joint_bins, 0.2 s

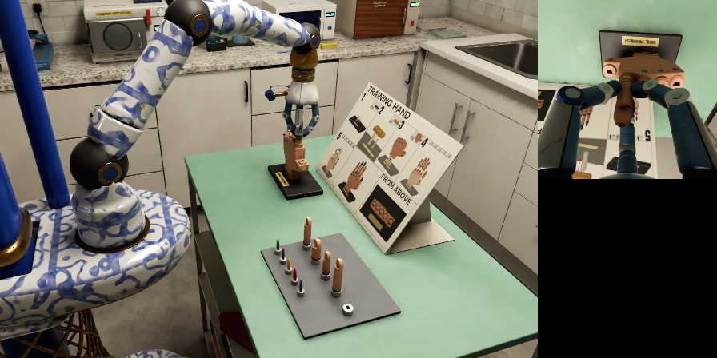R joints -22 37 -3 74 1 72 -43, 564 180 168, -3 -3 -100, 46 89 -4, 11, tips 0 -16 145, 10 6 143, -10 6 143. Torso joints 541. Base. Camera 133 -892 715, 26 82 -52, 95 -30 1

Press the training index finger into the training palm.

128 126 128 126 128 132 128 0 128 128 128 128 128 128 128 128 128 128 128 128 128
